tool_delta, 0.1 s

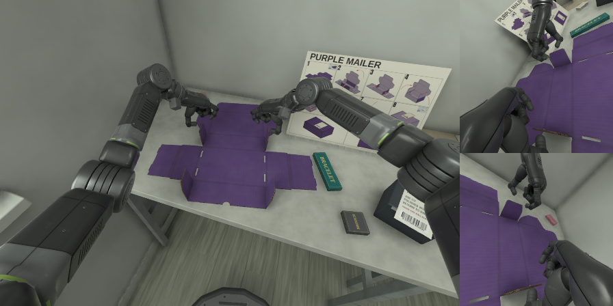R 120 466 533, -5 100 5, -74 -7 67, 30, tips 16 16 107, 16 78 107, 6 43 74, -10 40 66, -21 39 60. L -97 457 553, 6 100 3, -88 7 -47, 29, tips 16 -16 107, 16 -78 107, 6 -44 74, -10 -40 66, -21 -39 59. Base. Head 3 44. Camera 544, 0 75 67, 100 0 0

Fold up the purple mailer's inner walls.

R493464490500501491499t500500500i500500500m500501500r500500501l501500500 L490547499500501508499t500500500i500500500m500500500r500500501l501500499 B500500500
